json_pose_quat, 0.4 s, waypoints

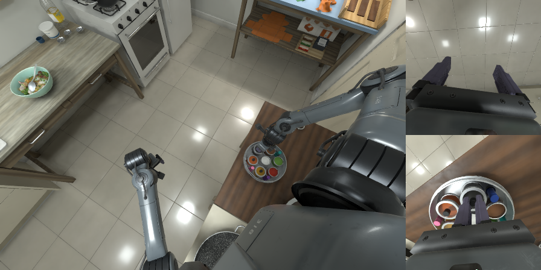R 147 -451 68, 0 1 -100, -10 -100 -1, 14. L 462 32 149, 0 0 -100, 0 100 0, 94. Base. Camera 199 -40 941, 25 -26 -93, -72 -69 0
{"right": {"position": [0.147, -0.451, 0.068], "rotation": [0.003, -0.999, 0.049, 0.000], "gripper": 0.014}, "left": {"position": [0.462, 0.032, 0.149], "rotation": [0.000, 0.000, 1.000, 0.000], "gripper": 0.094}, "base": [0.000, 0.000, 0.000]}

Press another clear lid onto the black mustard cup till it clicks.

{"right": {"position": [0.147, -0.450, 0.056], "rotation": [0.001, -0.999, 0.049, 0.000], "gripper": 0.008}, "left": {"position": [0.462, 0.033, 0.149]}}
